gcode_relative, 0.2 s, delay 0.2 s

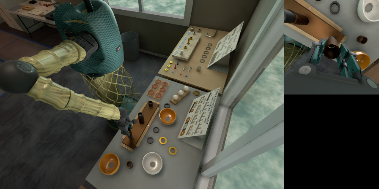R 481 -476 204, 1 0 -100, 20 -98 0, 43. Base. Camera 828 -752 1144, -33 51 -80, 90 43 -10

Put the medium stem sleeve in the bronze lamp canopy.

G91 G1 X-0.5 Y0.1 Z-16.5 A0.0 B0.0 C0.0 S33.8
